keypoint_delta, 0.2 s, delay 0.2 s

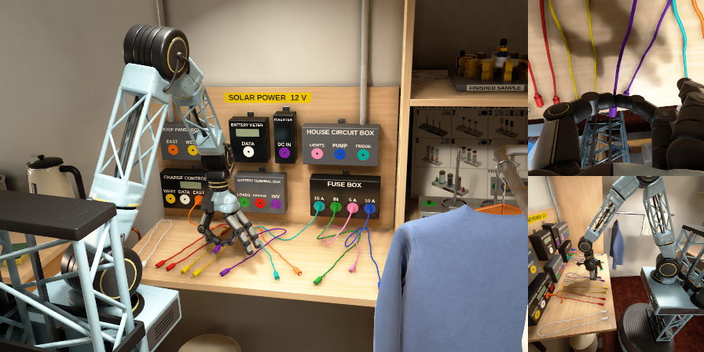R -168 764 1441, -1 99 -16, 93 -5 -37, 0, tips 0 -14 159, 30 106 170, 0 7 161, -30 107 170. Base. Camera 836, -2 35 94, 100 5 0

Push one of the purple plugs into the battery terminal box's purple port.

R513471507513498491516499511t500510494i500502499m500486491r500502499
